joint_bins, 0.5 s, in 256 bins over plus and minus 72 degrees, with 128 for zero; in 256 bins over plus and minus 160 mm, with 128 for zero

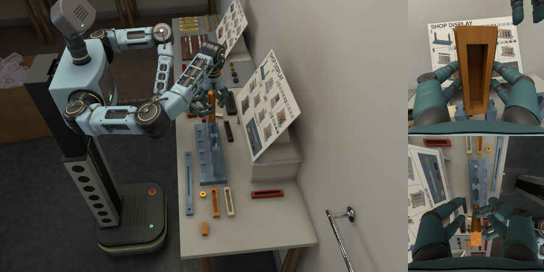R joints 101 27 -80 76 96 -107 -129, 532 -128 394, 0 0 -100, -100 0 0, 42, tips 19 -29 131, 19 29 131, -19 29 131, -19 -29 131. L joints 96 6 -125 111 -1 -98 -151, 527 -28 307, 100 -9 -2, -9 -99 -10, 52, tips 18 34 130, 19 -34 131, -19 -34 131, -19 34 131. Torso joints 784. Base. Camera 447 -1032 1180, 3 68 -73, 100 -9 -4

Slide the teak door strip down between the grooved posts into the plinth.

128 128 128 128 128 128 128 95 128 128 128 128 128 128 128 128 128 128 128 128 125 131 126 128 123 128 136 85 128 128 128 128 128 128 128 128 128 128 128 128 128 128 128 128
